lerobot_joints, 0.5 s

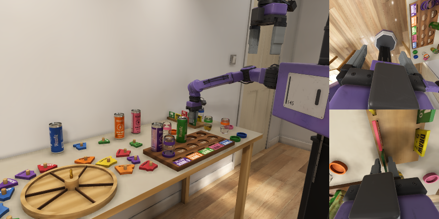R joints 93 104 72 101 -67 -89 87, 348 -580 46, 1 0 -100, -90 -44 0, 24. L joints 151 27 67 86 95 129 -172, 411 102 476, 0 0 -100, 0 -100 0, 94. Torso joints 678. Base. Camera 872 734 466, -24 -94 -25, -97 24 4
{"right_j1.pos": 92.8, "right_j2.pos": 104.4, "right_j3.pos": 72.0, "right_j4.pos": 100.9, "right_j5.pos": -67.4, "right_j6.pos": -89.1, "right_j7.pos": 87.1, "right_grip.pos": 25, "left_j1.pos": 151.2, "left_j2.pos": 26.8, "left_j3.pos": 67.3, "left_j4.pos": 86.4, "left_j5.pos": 95.5, "left_j6.pos": 129.5, "left_j7.pos": -172.0, "left_grip.pos": 100, "t1.pos": 678.3, "forward.pos": 0.0, "left.pos": 0.0, "turn_left.pos": 0.0}

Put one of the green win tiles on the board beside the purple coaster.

{"right_j1.pos": 92.8, "right_j2.pos": 104.4, "right_j3.pos": 72.0, "right_j4.pos": 100.8, "right_j5.pos": -67.4, "right_j6.pos": -89.1, "right_j7.pos": 87.1, "right_grip.pos": 13, "left_j1.pos": 151.2, "left_j2.pos": 26.8, "left_j3.pos": 67.3, "left_j4.pos": 86.4, "left_j5.pos": 95.5, "left_j6.pos": 129.5, "left_j7.pos": -172.0, "left_grip.pos": 100, "t1.pos": 678.3, "forward.pos": 0.0, "left.pos": 0.0, "turn_left.pos": 0.0}
